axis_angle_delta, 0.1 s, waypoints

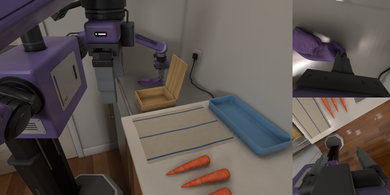R 346 -247 1284, 0 0 -100, 0 -100 0, 94. L 518 562 887, 4 -1 -100, 97 25 4, 5. Base. Camera 414 -557 1455, 0 83 -56, 100 0 0

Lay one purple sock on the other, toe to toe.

right position: -0.2 0.0 0.0; rotation: 0.21 -0.98 0.02 0.1
left position: -7.0 -1.0 3.0; rotation: 0.05 -0.86 -0.51 24.2; gripper: 0.0
base: 0.0 0.0 0.0
